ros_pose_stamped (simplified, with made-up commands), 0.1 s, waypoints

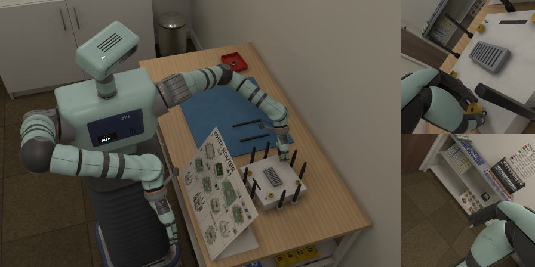R 477 41 348, 0 0 -100, 100 0 0, 81, tips 13 -10 103, 18 89 104, 3 90 105. L 208 654 79, 2 9 -100, -99 14 0, 14, tips 13 -25 104, 18 -52 105, 3 -50 105. Base. Camera 1029 -122 1405, -61 28 -74, 40 92 2
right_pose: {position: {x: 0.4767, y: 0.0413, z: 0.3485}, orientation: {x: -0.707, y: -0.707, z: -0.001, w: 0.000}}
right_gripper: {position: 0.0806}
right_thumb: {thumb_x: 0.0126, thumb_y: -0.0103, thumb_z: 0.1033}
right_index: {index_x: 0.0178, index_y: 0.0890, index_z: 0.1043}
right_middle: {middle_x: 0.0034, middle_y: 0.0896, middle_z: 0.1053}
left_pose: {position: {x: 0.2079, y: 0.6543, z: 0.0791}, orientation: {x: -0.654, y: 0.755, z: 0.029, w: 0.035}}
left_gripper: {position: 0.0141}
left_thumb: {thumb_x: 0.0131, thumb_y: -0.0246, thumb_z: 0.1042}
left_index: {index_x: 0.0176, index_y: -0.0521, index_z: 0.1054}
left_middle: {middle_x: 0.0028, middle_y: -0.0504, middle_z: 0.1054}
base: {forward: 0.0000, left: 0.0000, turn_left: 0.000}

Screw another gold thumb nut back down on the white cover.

right_pose: {position: {x: 0.4764, y: 0.0413, z: 0.3486}, orientation: {x: -0.707, y: -0.707, z: 0.001, w: 0.000}}
left_pose: {position: {x: 0.2091, y: 0.6551, z: 0.0702}, orientation: {x: -0.657, y: 0.752, z: 0.033, w: 0.037}}
left_gripper: {position: 0.0008}
left_thumb: {thumb_x: 0.0132, thumb_y: -0.0311, thumb_z: 0.1031}
left_index: {index_x: 0.0173, index_y: -0.0473, index_z: 0.1041}
left_middle: {middle_x: 0.0034, middle_y: -0.0476, middle_z: 0.1043}
base: {forward: 0.0005, left: 0.0000, turn_left: 0.000}
